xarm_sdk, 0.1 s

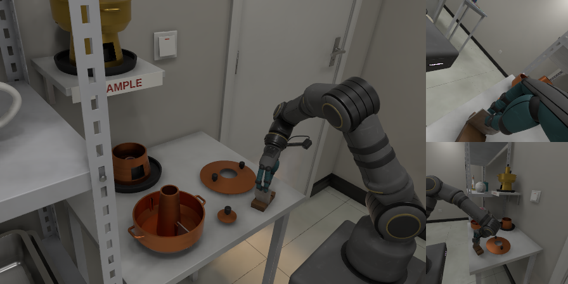R 366 37 863, -12 17 -98, -16 97 19, 0, tips 13 33 104, 18 43 106, 3 45 105. Base. Camera -37 712 1427, 58 -65 -49, -71 -70 7
arm.set_servo_cartesian([365.9, 37.1, 863.2, 168.9, -5.0, -169.4])
arm.set_gripper_position(0)
arm.move_thumb(12.6, 32.8, 104.5)
arm.move_index(17.6, 43.4, 105.7)
arm.move_middle(3.1, 44.8, 105.3)
base.move(0.0, 0.0, 0.0)

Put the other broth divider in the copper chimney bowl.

arm.set_servo_cartesian([379.2, 43.1, 894.5, 169.1, -5.0, -170.5])
arm.move_thumb(13.8, 42.8, 101.1)
arm.move_index(17.2, 36.1, 103.0)
arm.move_middle(3.7, 42.1, 103.9)
base.move(-0.2, -0.2, 0.0)
